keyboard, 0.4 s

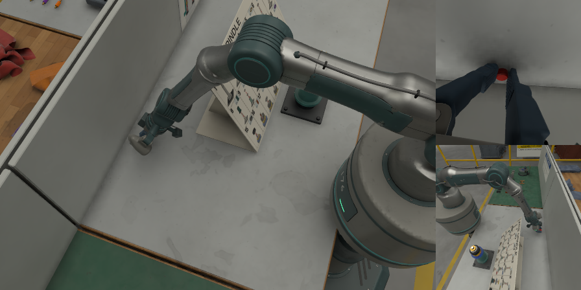R -241 1099 577, -50 87 -1, -34 -20 -92, 21. Base. Camera 1116, 0 89 46, 100 -1 0

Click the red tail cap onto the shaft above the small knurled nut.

> d2 r1 s11 z15
